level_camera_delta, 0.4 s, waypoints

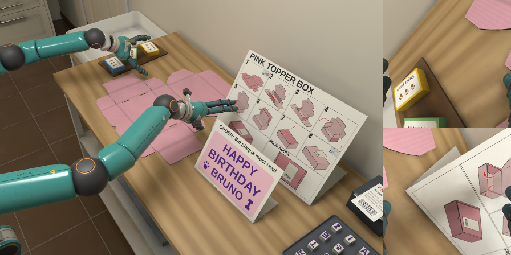R 79 825 906, 66 59 47, 69 -72 -6, 126, tips 0 -75 146, 12 74 147, -12 74 147. L -190 836 1291, 68 59 44, 0 60 -80, 126, tips 0 75 145, 12 -74 147, -12 -74 147. Base. Camera 912, 0 69 72, 100 0 0

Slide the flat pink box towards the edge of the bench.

R498504500500501499500t500500500i500500500m500500500 L498502499 B500500500
